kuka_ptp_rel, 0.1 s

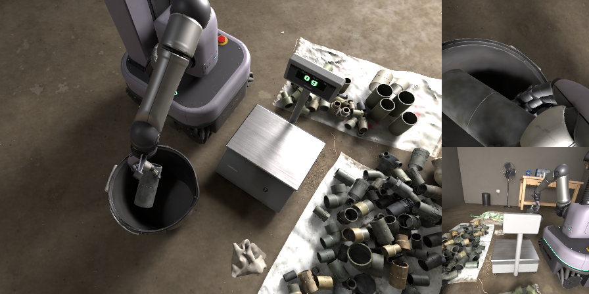R joints 158 -11 -69 127 14 -47 94, 224 -442 331, 44 -7 -89, -87 -28 -41, 50, tips 13 8 104, 17 71 106, 3 70 105, -11 66 102. Torso joints 30. Camera 541 -517 1136, -23 30 -93, 82 57 -1

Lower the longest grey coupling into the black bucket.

PTP_REL {A1 -1.53, A2 2.81, A3 1.77, A4 1.17, A5 1.46, A6 4.55, A7 -0.05}
GRIP(34.5)
SET_middle({middle_x -0.3, middle_y 1.0, middle_z 0.0})
